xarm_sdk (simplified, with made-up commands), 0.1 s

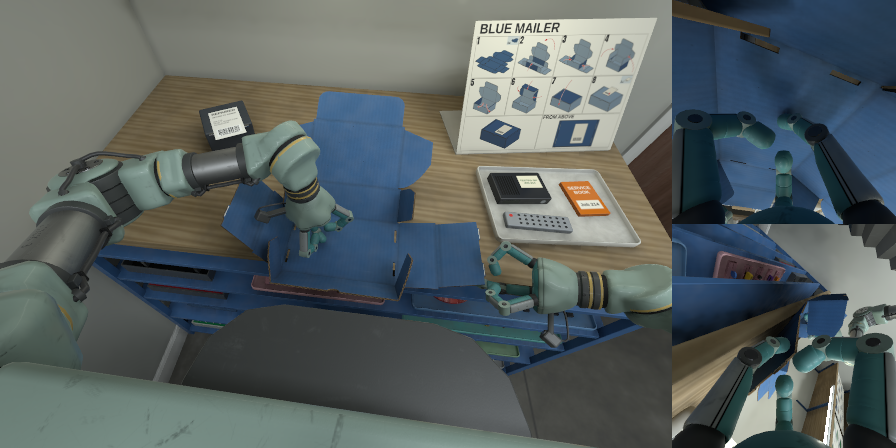R 370 -225 896, 18 89 -42, -6 43 90, 10, tips 0 -1 146, 17 9 108, -17 10 108. L 437 82 877, 0 -18 -98, 66 74 -13, 10, tips 0 -1 146, 16 -10 108, -17 -10 108. Base. Head 7 55. Camera 94 7 1430, 57 7 -82, 13 -99 0
right.set_servo_cartesian([370.1, -224.7, 895.6, 114.8, 7.8, 172.0])
right.set_gripper_position(60)
right.move_thumb(0.0, -0.7, 146.5)
right.move_index(16.7, 9.2, 108.1)
right.move_middle(-16.6, 9.9, 108.0)
left.set_servo_cartesian([437.3, 82.4, 877.2, -172.2, 6.6, 139.3])
left.set_gripper_position(59)
left.move_thumb(0.0, -0.5, 146.3)
left.move_index(16.3, -9.6, 108.3)
left.move_middle(-16.6, -9.9, 108.4)
base.move(0.0, 0.0, 0.0)
head.move(7.3, 55.0)

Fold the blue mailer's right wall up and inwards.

right.set_servo_cartesian([376.8, -192.7, 941.2, 114.7, 7.8, 172.0])
right.set_gripper_position(62)
right.move_thumb(0.0, 0.4, 146.4)
right.move_index(16.8, 9.2, 108.0)
right.move_middle(-16.7, 10.0, 107.9)
left.set_servo_cartesian([437.5, 83.1, 871.0, -172.3, 6.5, 139.4])
left.set_gripper_position(117)
left.move_thumb(0.0, 14.4, 153.2)
left.move_index(16.1, -9.2, 108.6)
left.move_middle(-16.2, -9.6, 108.5)
base.move(-0.1, 0.0, 0.0)
head.move(7.5, 54.9)
